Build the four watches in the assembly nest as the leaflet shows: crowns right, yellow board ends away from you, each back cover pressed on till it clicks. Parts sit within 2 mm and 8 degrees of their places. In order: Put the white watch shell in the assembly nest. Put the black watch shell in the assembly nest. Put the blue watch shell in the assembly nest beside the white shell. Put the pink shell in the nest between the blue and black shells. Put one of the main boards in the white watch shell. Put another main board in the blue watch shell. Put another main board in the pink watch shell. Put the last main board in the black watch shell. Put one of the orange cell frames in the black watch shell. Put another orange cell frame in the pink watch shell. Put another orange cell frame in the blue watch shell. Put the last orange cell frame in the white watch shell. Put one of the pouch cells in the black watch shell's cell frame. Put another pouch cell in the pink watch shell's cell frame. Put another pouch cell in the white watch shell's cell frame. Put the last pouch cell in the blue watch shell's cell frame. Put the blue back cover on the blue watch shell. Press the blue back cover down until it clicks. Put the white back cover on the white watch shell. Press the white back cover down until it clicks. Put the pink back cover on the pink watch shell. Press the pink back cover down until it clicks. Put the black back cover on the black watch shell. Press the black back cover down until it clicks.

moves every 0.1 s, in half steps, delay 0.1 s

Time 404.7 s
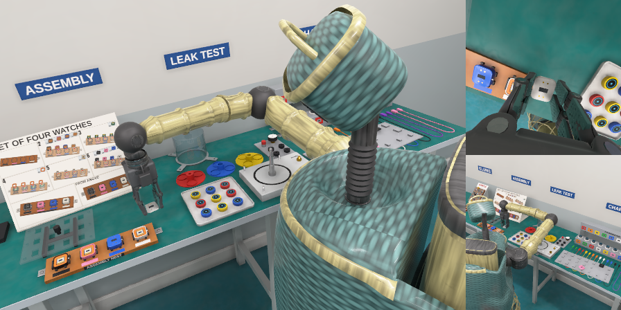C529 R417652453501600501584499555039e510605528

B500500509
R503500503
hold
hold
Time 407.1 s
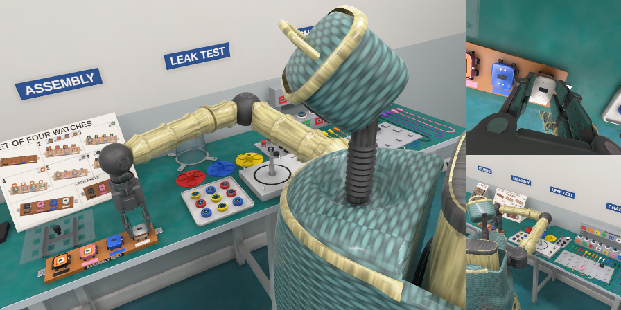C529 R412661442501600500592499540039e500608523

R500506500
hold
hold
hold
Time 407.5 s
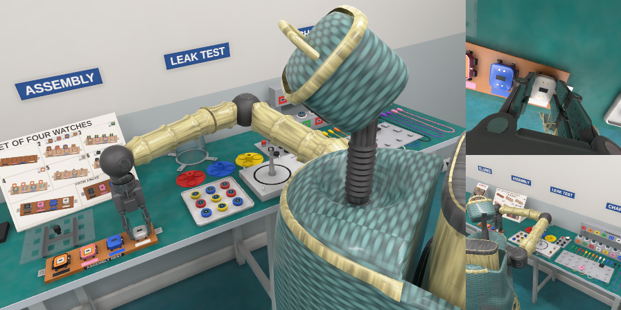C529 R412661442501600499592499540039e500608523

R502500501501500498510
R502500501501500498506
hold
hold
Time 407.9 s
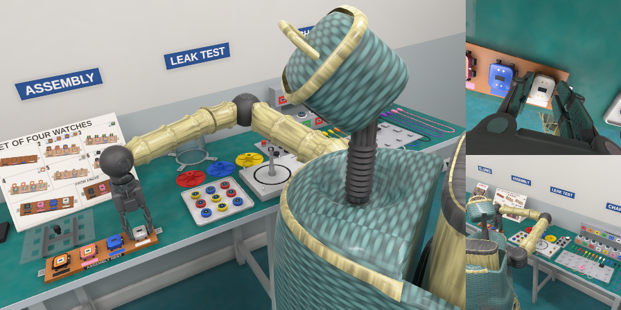C529 R412661442502600500592499540045e500608523

hold
R499500497
hold
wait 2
R500490500
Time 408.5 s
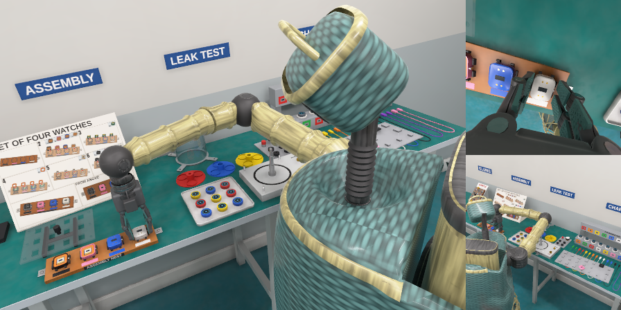C529 R412661442502600500592498540045e499608523

R500484500
R499486497502500501500e500498500
hold
R498500499502502501500
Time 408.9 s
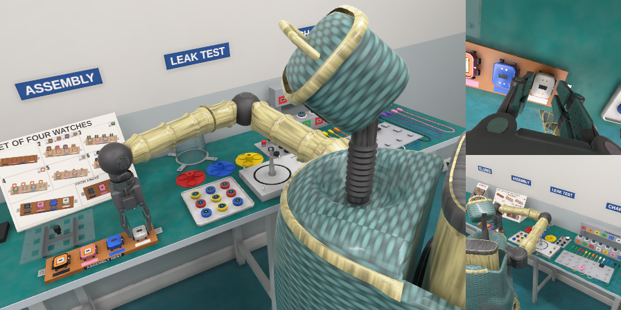C529 R412659442501600500592499540045e499608522

hold
R501500498500500500471
hold
R500500500
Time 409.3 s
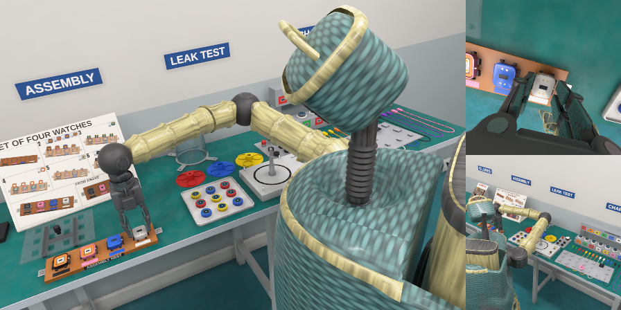C529 R412659442501600500592499539021e499608522

hold
R500502500
R500506500
R500510500
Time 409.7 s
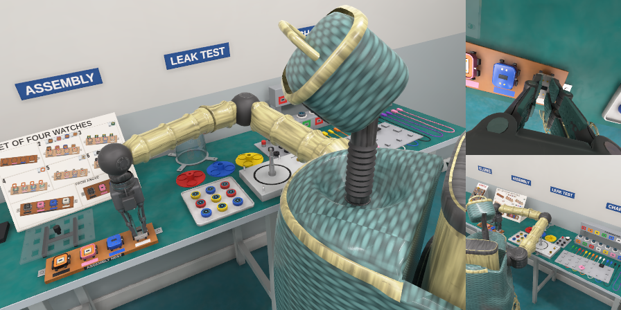C529 R412660442501600500592499539016e499608522

R500512500
R500512500
R500520500
R500524500
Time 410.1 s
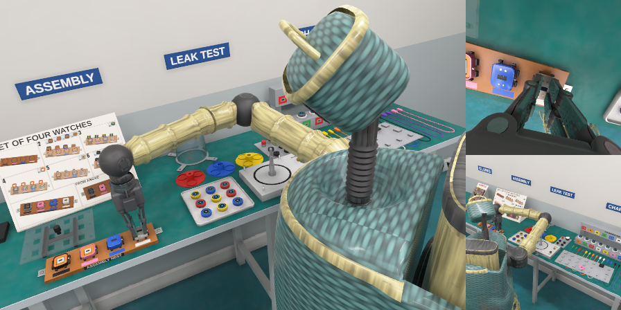C529 R412661442501600500592499539016e499608523

R500526500
R498528499
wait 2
R498504499
R502480501
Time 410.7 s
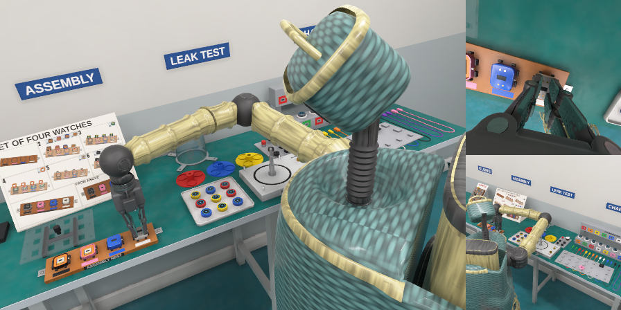C529 R412660442501600500592499539016e499608523

R511458514500498500500
R526448529502496501537e531480518
R543468556500494500500e556494536
R555490573500494500500e574506546
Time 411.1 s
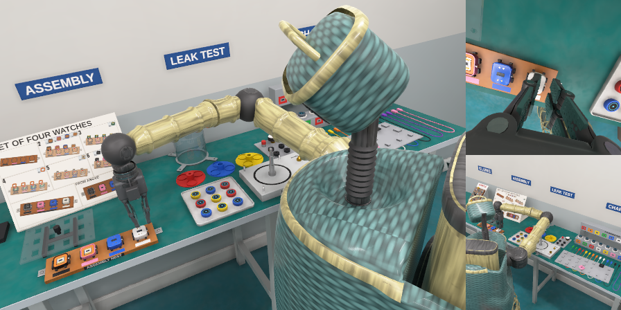C529 R417653448501600501591499542042e506605527

R561498580500492500500
R562500578500492500500
R561500580501492498500
R563500581501492498500e588510537
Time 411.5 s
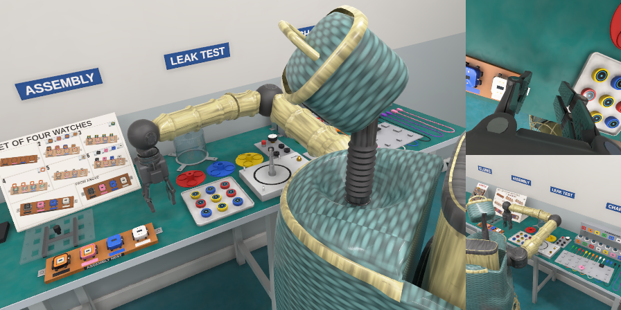C529 R432652468500600501588499548053e525606537

R564498581501492498500e590514534
R563496581501492498500e590512529
R561494580500492500500e593510526
R561494580500492500500e593508522
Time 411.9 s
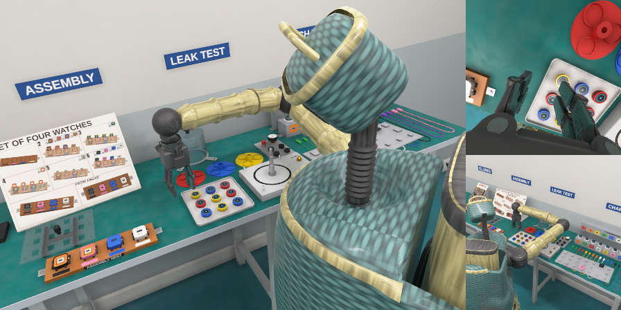C529 R444652483500600501585499553053e546609544

R563496581501492498500e595508518
R561498580501492498500e590512514
R561500580501492498500e587516511
R561500580501492498500
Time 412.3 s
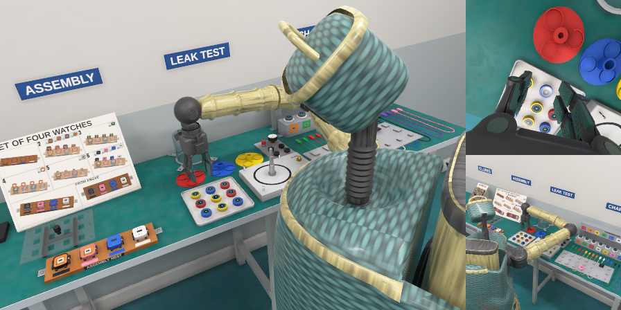C529 R458651501500600500582499558053e567612547

R559504574501492498500
R550502564500494500500
R535502544500496500500
R519500526
